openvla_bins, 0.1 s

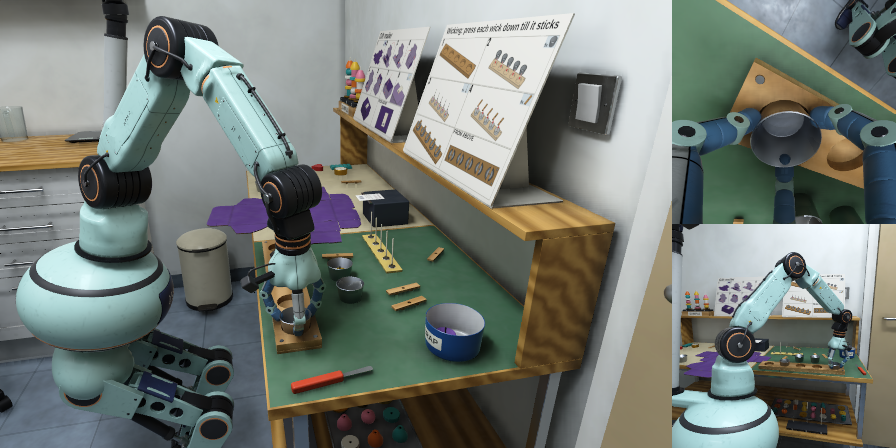R -74 172 815, -1 89 45, -21 -45 87, 48, tips 0 -30 146, 29 17 146, -28 17 146. Base. Camera 503, -1 -93 -38

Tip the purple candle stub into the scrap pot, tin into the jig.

128 127 128 128 128 128 83 128 126 129 131 129 129 125 130 129 128 128 128
